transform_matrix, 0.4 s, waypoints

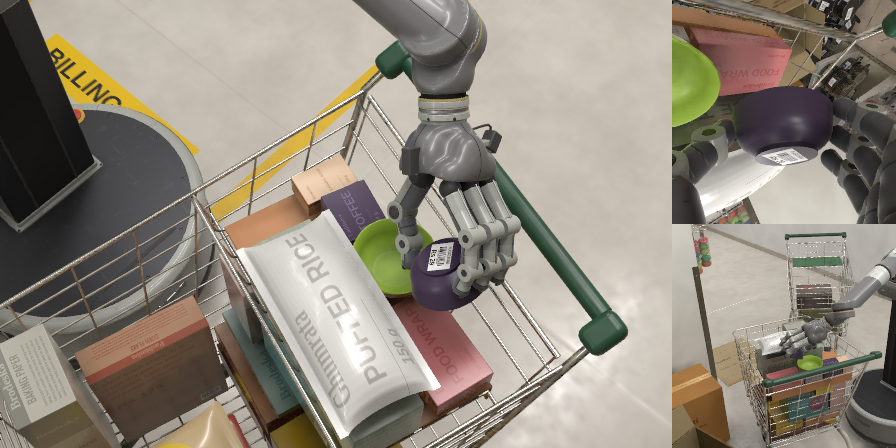R 913 91 1059, 51 -50 -70, 83 7 56, 91, tips 0 -59 176, 30 54 178, 0 55 178, -30 53 178. Camera 1172 -383 2085, -34 36 -87, 74 68 0
matrix: 0.232 0.826 0.513 0.913 0.863 0.069 -0.500 0.091 -0.449 0.559 -0.697 1.059; gripper: 0.091; thumb: 0.000 -0.059 0.176; index: 0.030 0.054 0.178; middle: 0.000 0.055 0.178; ring: -0.030 0.053 0.178

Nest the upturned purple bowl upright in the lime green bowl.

matrix: 0.473 0.708 0.524 0.903 0.830 -0.159 -0.534 0.096 -0.295 0.688 -0.663 1.060; gripper: 0.077; thumb: 0.000 -0.055 0.176; index: 0.030 0.052 0.178; middle: 0.000 0.053 0.178; ring: -0.030 0.052 0.178
